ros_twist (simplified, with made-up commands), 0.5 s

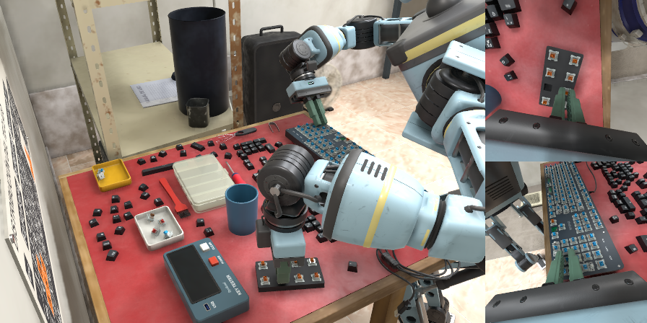R 402 51 789, -58 45 -68, 57 82 5, 10. L 270 602 780, 1 -1 -100, -54 84 -1, 6. Base. Camera 70 1089 1346, 41 -73 -54, -88 -48 -2

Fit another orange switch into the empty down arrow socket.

right_twist: {linear: {x: 0.000, y: 0.000, z: 0.000}, angular: {x: 0.00, y: 0.00, z: 0.00}}
right_gripper: {position: 0.010}
left_twist: {linear: {x: -0.001, y: -0.001, z: 0.020}, angular: {x: 0.00, y: 0.00, z: 0.00}}
left_gripper: {position: 0.000}
cmd_vel: {linear: {x: 0.000, y: 0.000}, angular: {z: 0.000}}
